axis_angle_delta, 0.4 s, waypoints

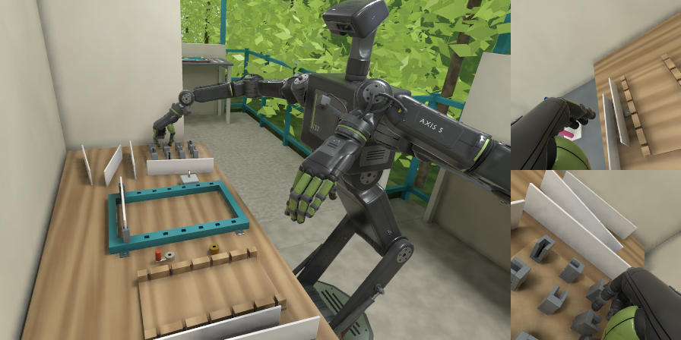R 504 -578 893, 0 -1 -100, 100 0 0, 19, tips 15 23 125, 15 70 125, 6 43 74, -10 40 66, -22 39 60. L 349 338 1106, -1 1 -100, -97 -25 1, 96, tips 15 12 123, 21 -106 124, 4 -106 125, -13 -107 122, -28 -104 102. Base. Camera 687 793 1434, -38 -82 -43, -92 39 7

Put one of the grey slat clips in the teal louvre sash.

right position: 0.0 0.0 0.0; gripper: 0.9; thumb: 0.0 0.7 0.0; index: 0.0 -0.7 0.0; middle: 0.0 0.0 0.0; ring: 0.0 0.0 0.0; little: 0.0 0.0 0.0
base: 0.0 0.0 0.0
